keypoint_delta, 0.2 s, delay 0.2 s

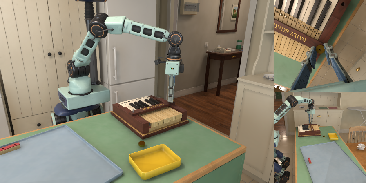R 166 364 979, -2 100 0, 25 0 97, 25. Base. Camera 472, 0 32 95, 100 0 0

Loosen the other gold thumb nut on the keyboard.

R499499500498500487506500513 B500500500
